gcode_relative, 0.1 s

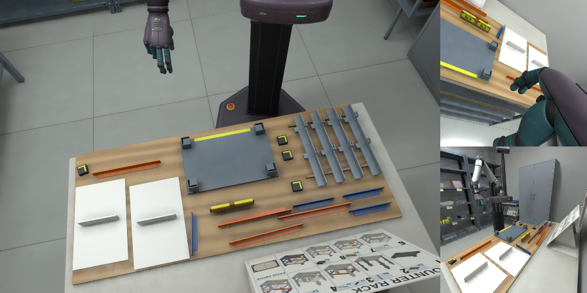R 331 -304 256, 0 0 -100, 100 7 0, 80, tips 15 -1 124, 24 91 125, 6 96 125, -10 40 67, -21 39 60. Base. Camera 1006 -10 992, -46 -11 -88, -14 99 -5

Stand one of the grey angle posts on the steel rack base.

G91 G1 X3.7 Y13.6 Z-3.8 A0.0 B0.0 C3.8 S59.0
M100 (thumb) -0.1 4.2 -0.2
M100 (index) 0.0 -4.9 0.1
M100 (middle) 0.0 -4.5 0.0
